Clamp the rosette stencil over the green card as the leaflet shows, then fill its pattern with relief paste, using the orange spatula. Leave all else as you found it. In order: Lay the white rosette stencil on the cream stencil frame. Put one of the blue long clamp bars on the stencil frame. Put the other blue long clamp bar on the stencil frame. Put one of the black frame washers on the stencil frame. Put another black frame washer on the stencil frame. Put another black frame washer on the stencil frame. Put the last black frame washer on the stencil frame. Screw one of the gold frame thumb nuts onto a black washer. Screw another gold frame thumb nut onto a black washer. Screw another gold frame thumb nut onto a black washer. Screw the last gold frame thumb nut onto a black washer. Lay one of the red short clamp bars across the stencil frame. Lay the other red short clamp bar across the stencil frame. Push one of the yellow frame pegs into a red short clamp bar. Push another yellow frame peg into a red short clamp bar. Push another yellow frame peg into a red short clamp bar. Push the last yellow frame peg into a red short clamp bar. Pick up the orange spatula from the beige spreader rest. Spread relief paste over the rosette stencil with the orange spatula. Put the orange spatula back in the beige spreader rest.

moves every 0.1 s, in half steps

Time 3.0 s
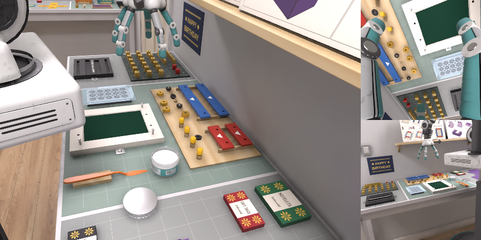C533 R480555428500600500441500581158t500410647i585472647m553573647r447573647l415472647e438431358

R499498498
B498502500
B494507500
B488514500
B482521500
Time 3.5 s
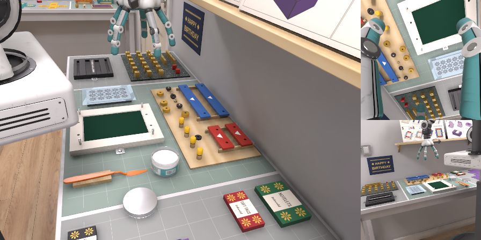C533 R475555429500600500441500581158t500410647i585472647m553573647r447573647l415472647e434431359

B477527500
B473532500
R499500498 B470535500
B468537500
B467538500
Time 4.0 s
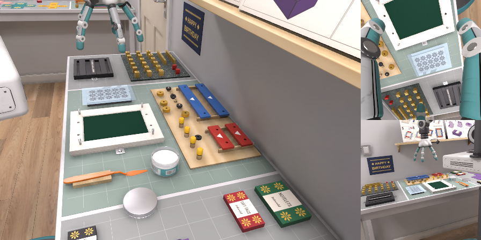C533 R451555435500600500441500581158t500410647i585472647m553573647r447573647l415472647e412431364

B467539500
B468538500
B471535500
B474531500
B478526500
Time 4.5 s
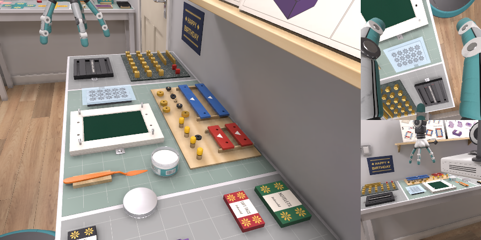C533 R426555440500600500441500581158t500410647i585472647m553573647r447573647l415472647e386431370

B483520500
B488513500
B494507500
hold
hold
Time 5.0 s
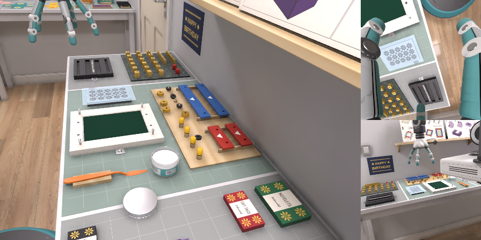C533 R420555442500600500441500581158t500410647i585472647m553573647r447573647l415472647e378431372

hold
hold
hold
hold
hold
hold
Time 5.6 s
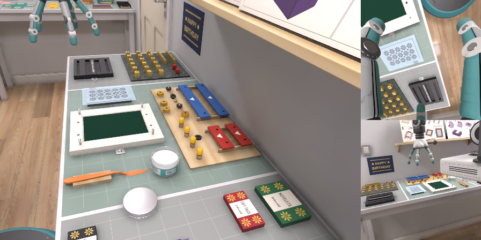C533 R420555442500600500441500581158t500410647i585472647m553573647r447573647l415472647e378431372

R499502498
R499512498e500512500
R501524497e499528498
R501534496e499540498
R499544498e501542502
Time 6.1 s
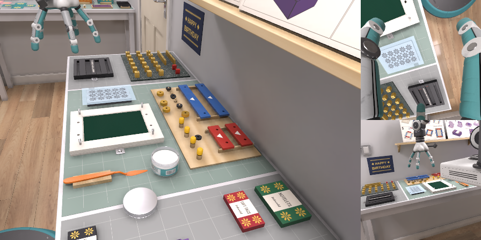C533 R420562442500600500441500581158t500410647i585472647m553573647r447573647l415472647e378436373

R499550498e504542507
R499546498e503540503
R501540496e500540500
R501538496e499540498
R499538498e500540500
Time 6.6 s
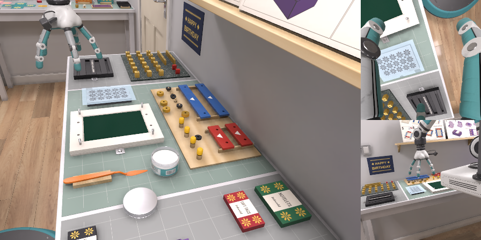C533 R420574442500600500441500581158t500410647i585472647m553573647r447573647l415472647e379447373

R499538498e500540500
R499538498e500540500
R501538497e500540500
R501538497e500540500
R499538498e500540500
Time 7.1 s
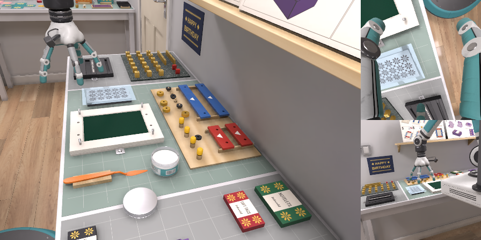C533 R420585442500600500441500581158t500410647i585472647m553573647r447573647l415472647e379458374

R499536498e499540498
R499538498e500540500
R499536498e499540498
R499530496e496540493
R501516496e496528493
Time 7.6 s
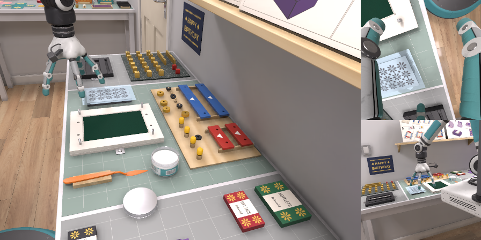C533 R420595442500600500441500581158t500410647i585472647m553573647r447573647l415472647e378470373

R501504497
hold
hold
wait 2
R499498498
Re496506495
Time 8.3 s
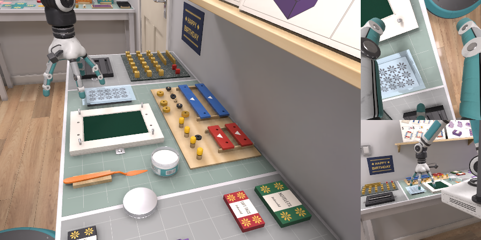C533 R420595442500600500441500581158t500410647i585472647m553573647r447573647l415472647e378471373

R499496498e493516490
Re491524486
Re491528484
Re490532482
Re488534483
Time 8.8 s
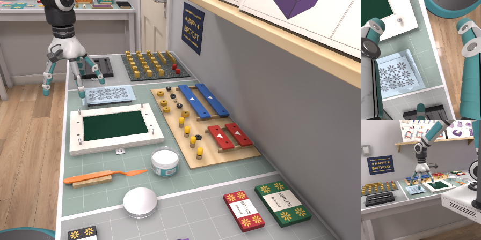C533 R420595442500600500441500581158t500410647i585472647m553573647r447573647l415472647e376477368

R501500497e490536482
Re491532486
Re493526490
R499500498e495520491
Re497512497
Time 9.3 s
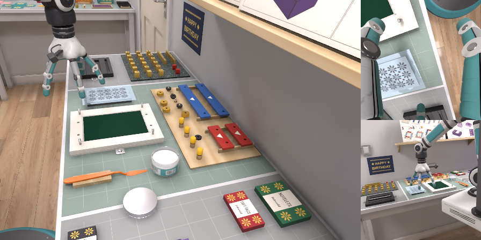C533 R420595442500600500441500581158t500410647i585472647m553573647r447573647l415472647e373485365

hold
hold
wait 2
Ri503499499l497499499
Ri512496494l488496494
Ri519494489l481494489
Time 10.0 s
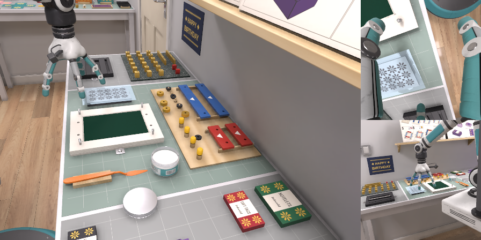C533 R420595442500600500441500581158t500410647i589471645m553573647r447573647l411471645e373486365

Ri516495490l484495490
Ri513496491l487496491
Ri510497492l490497492
Ri508497493l492497493
hold
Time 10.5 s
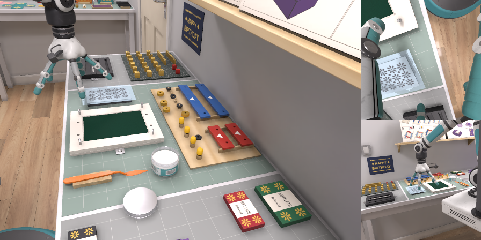C533 R420595442500600500441500581158t500410647i610464631m553573647r447573647l390464631e373486365

Rt500501500m499499500r501499500
R508500504500502500500t500504500i501500499m497496500r503496500l499500499
R516502512500506500500t500505500
R531508526500512500500t500502500m500499500r500499500
R548514539500518500500t500506502i498501502m497496502r503496502l502501502
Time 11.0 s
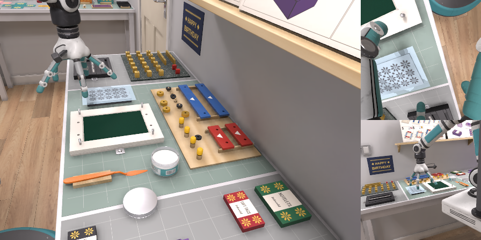C533 R423596445500600500445500583155t500415647i613463629m550569647r450569647l388463629e376486369

R562524550500524500500t500501500i501500500m499499500r501499500l499500500
R568532556502526499500t500503501i500500501m498497501r502497501l500500501
R562532552502524499500t500509502i496501504m495493502r505493502l504501504
R549530541502520499500t500498499i499500500m501502499r499502499l501500500
R531522526502512499500t500503500i499500500m498498500r502498500l501500500
